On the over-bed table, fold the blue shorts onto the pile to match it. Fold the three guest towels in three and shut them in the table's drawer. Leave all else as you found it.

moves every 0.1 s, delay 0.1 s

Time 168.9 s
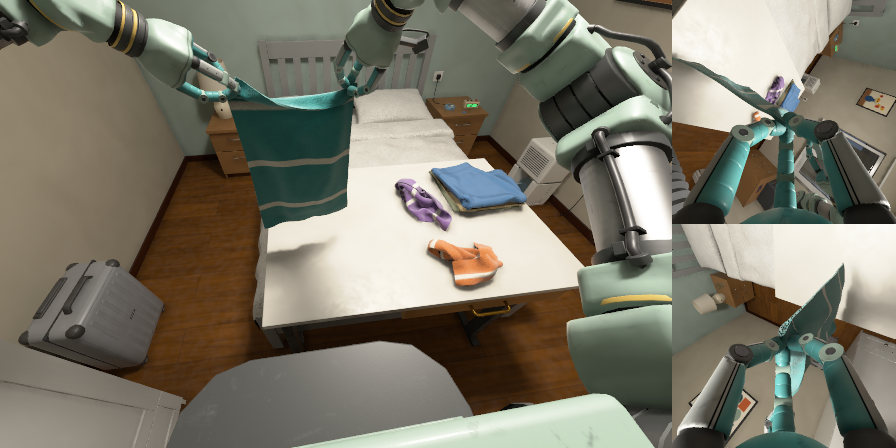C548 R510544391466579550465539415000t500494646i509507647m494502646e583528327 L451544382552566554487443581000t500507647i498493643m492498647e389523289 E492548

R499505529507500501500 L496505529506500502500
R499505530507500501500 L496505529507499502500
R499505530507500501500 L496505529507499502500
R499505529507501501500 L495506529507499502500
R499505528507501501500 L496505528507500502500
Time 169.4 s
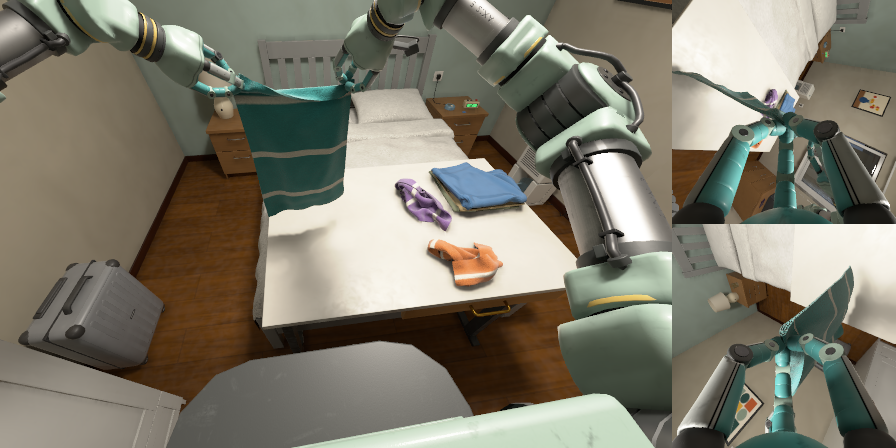C548 R509547405465573558464546419000t500494646i509507647m494502646e579532329 L448547396550561561488435575000t500507647i498493643m491498647e395527295 E492548

R500504524506501501500 L496504524506499502500
R500503518504500501500 L497502518
R501501509503500500500 L499501509503499501500
hold
L500498498501500501500
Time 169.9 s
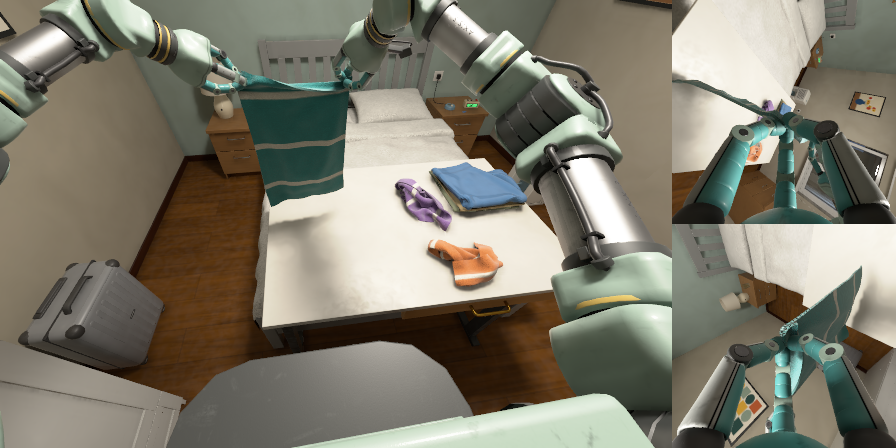C548 R508549416464569563463551423000t500494646i509507647m494502646e574535330 L447549406549558565489430570000t500507647i498493643m491498647e401530300 E492548

hold
hold
L501499498
hold
R500499499
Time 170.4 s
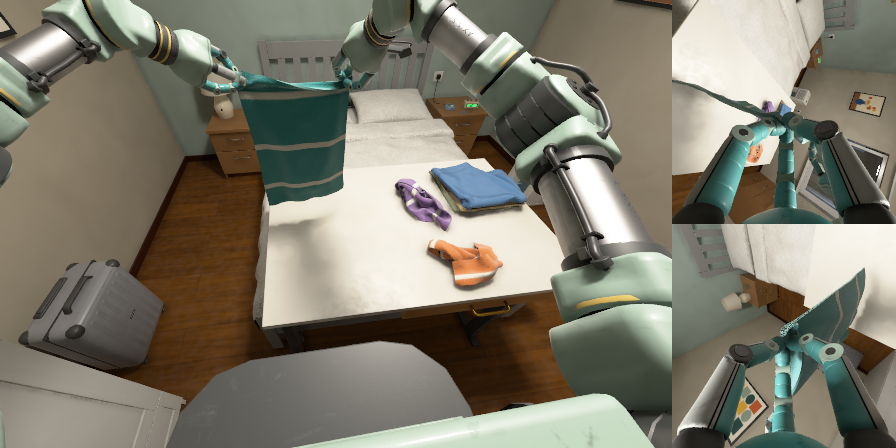C548 R508549416464568564463552423000t500494646i509507647m494502646e574536330 L446549407548558566490429570000t500506647i498493643m491498647e401530300 E492548

hold
hold
hold
hold
hold
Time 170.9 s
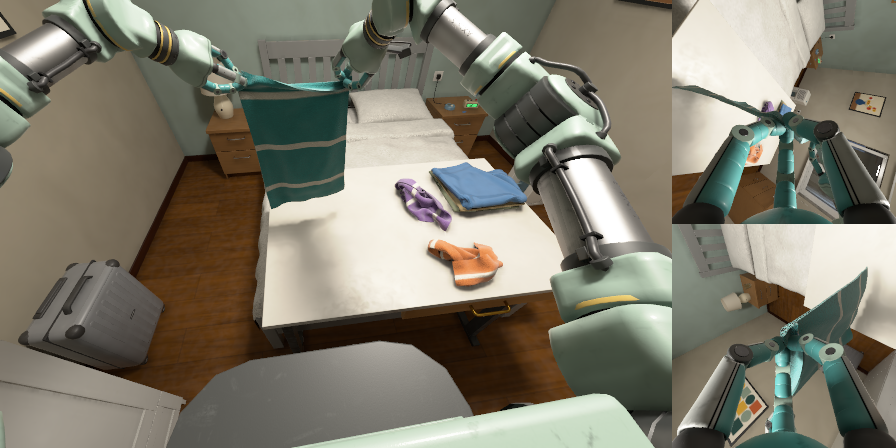C548 R508549416465568564463552423000t500494646i509507647m494502646e574536330 L447549407548558566490429570000t500506647i498493643m491498647e401530300 E492548

R501498497 L500498497
L500497497
hold
hold
R501498498 L501499497
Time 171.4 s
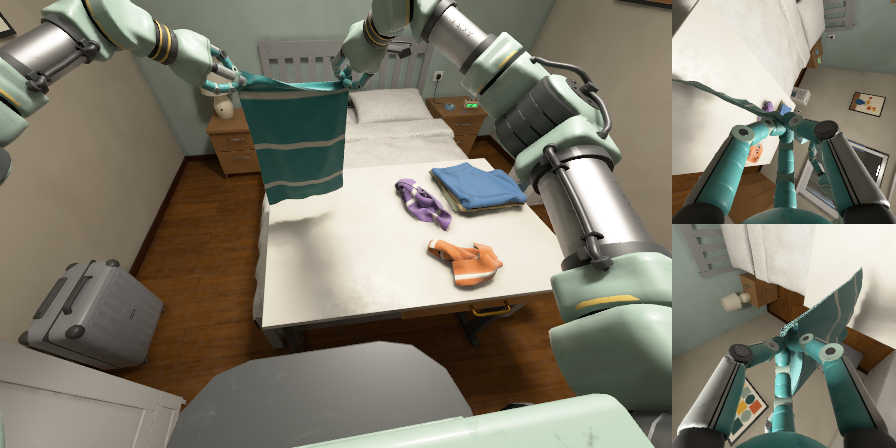C548 R508549416464568564463552423000t500494646i509507647m494502646e574536330 L446548407548558566490429570000t500506647i498493643m491498647e401530300 E492548

hold
hold
hold
hold
hold
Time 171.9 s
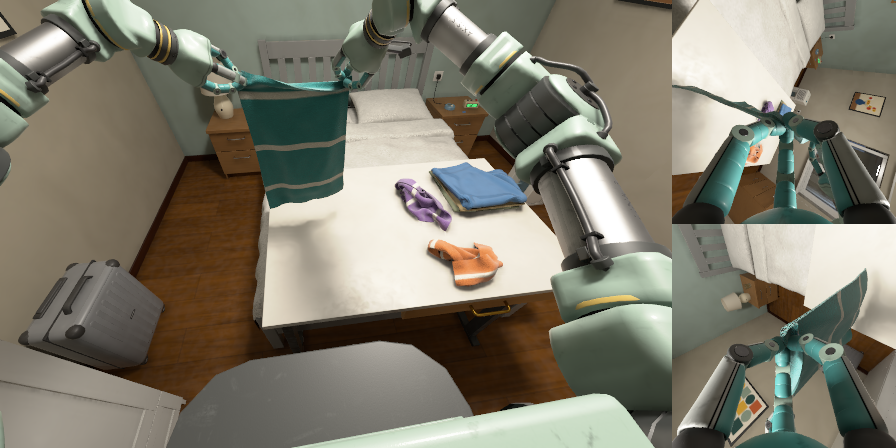C548 R508549416465568564463552423000t500494646i509507647m494502646e574536330 L446549406548558566490429570000t500506647i498493643m491498647e401530300 E492548

hold
hold
hold
hold
hold
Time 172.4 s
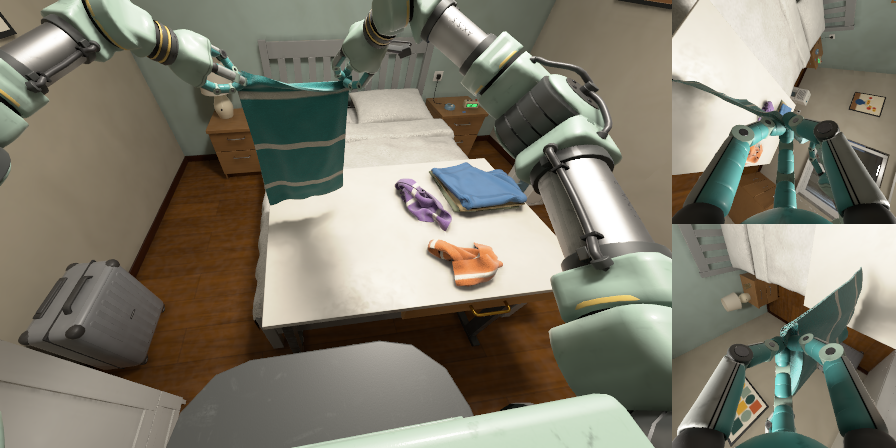C548 R508549416464568564463552423000t500494646i509507647m494502646e574536330 L446549406548558566490429570000t500506647i498493643m491498647e401530300 E492548

hold
hold
hold
R501502498e494507502 L501502497e505503503
R501509498e494514502 L501509497e505510503
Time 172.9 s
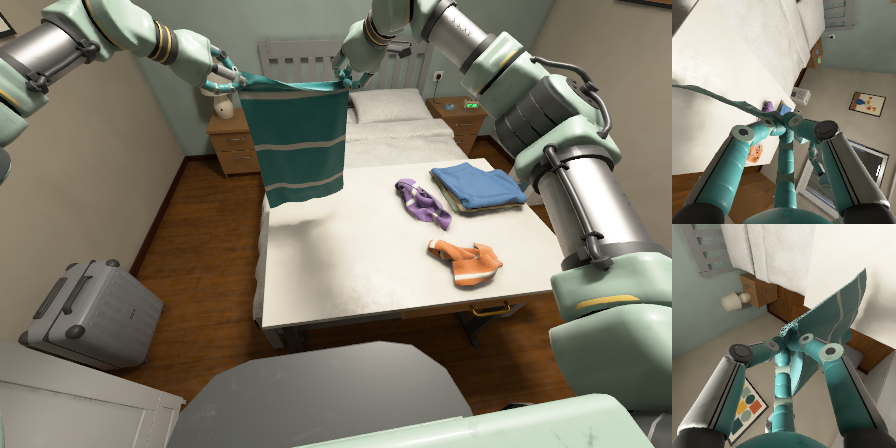C548 R508549416464568564463552423000t500494646i509507647m494502646e574536330 L446549406548558566490429570000t500506647i498493643m491498647e401530300 E492548

R500519498e494522502 L500518498e505519503
R500526498e496527501 L500526498e504528504
R500528498e496528501 L500528498e504529504
R501527498e496528501 L501526498e504529503
R501524498e496527501 L501523498e505527503
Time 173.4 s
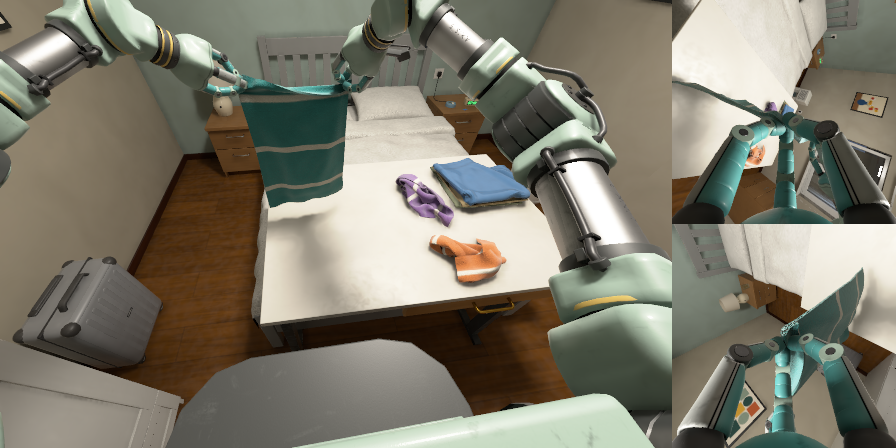C548 R508551416465568564463552423000t500494646i509507647m494502646e574537330 L446550407548558566490429570000t500506647i498493643m491498647e401531300 E492548

R501522498e495525501 L501522497e505526504
R501520498e495524501 L501521497e505525504
R501520498e495523501 L500520497e505525503
R501521498e495525501 L500521498e505526504
R501521498e495523501 L500521498e505525504
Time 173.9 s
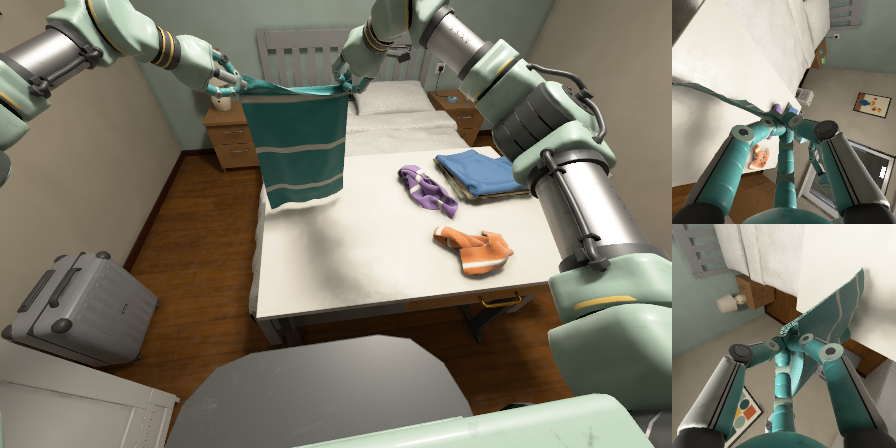C548 R508551416464568564463552423000t500494646i509507647m494502646e574538330 L447550406548558566490429570000t500506647i498493643m491498647e400531300 E492548

R501518498e494522501 L501519498e506523504
R500511498e494516501 L500511498e507518503
hold
hold
R501498498 L501498497
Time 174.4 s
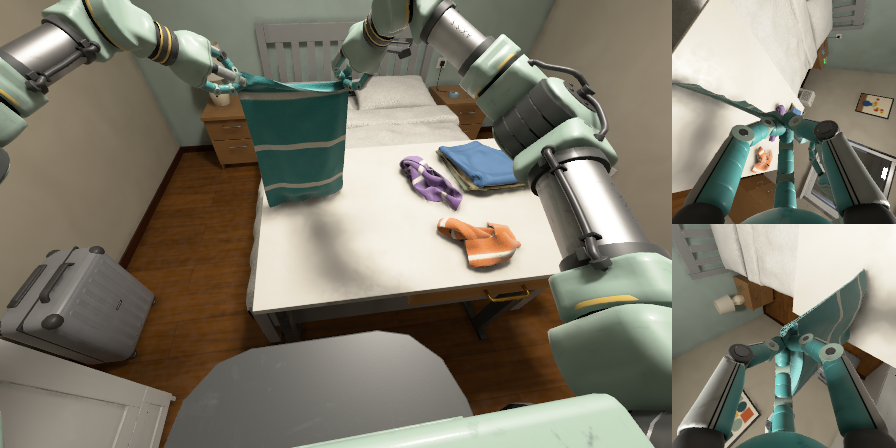C548 R508549416464568564463552423000t500494646i509507647m494502646e574536330 L446548407548558566490429570000t500506647i498493643m491498647e401529300 E492548

hold
hold
hold
hold
R501502494499500500500 L501502494499500500500
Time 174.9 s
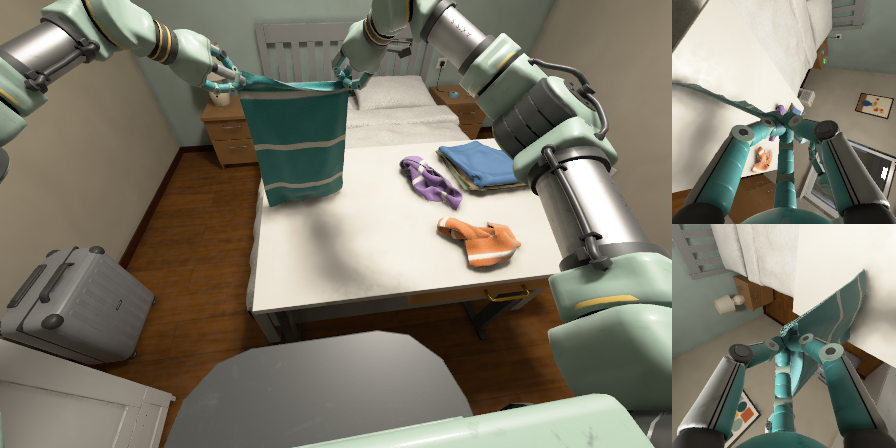C548 R508549416465568564463552423000t500494646i509507647m494502646e574536330 L446548407548558566490429570000t500506647i498493643m491498647e401530300 E492548

R502506488497500500500 L502506488498500500500
R504511481496500500500 L502511481496500499500
R504515477494500500500 L503515476495500499500
R504517474494500499500 L503518473494500499500
R504518473493500499500 L503518472494500499500
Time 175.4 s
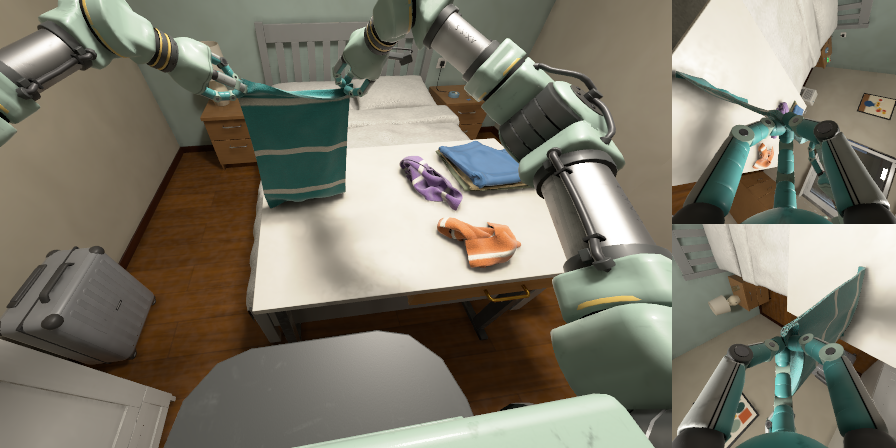C548 R509552411465571561463549421000t500494646i509507647m494502646e577538330 L447552402549560563489432573000t500507647i498493643m491498647e397530298 E492548

R504518473494500499500 L503518473494500499500
R504518473495500500500 L503518473494500499500
R505518473495500500500 L504519473495500500500
R505518473495500499500 L504518473495501500500
R505518474495500499500 L504518473495501500500
